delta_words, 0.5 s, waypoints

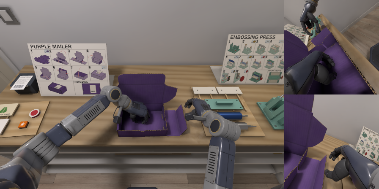R 220 571 374, -22 93 30, 18 -26 95, 40, tips 17 19 124, 23 74 126, 6 75 126, -10 40 66, -21 39 60. L -14 641 361, 0 100 0, -100 0 -4, 18, tips 15 -31 123, 23 -64 125, 6 -64 125, -10 -41 65, -22 -40 58. Base. Head 0 50. Camera 658, 0 76 65, 100 0 0

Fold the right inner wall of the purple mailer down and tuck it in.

R left 47 down 11 away 1 tipaway 1 ccw 1 tipleft 5 open 4t507495502i500499500m500500500r500500500l500501500 L left 2 down 11 near 1 tipaway 0 open 6t499503501i500496501m500499501r500500500l500500500 B500500500
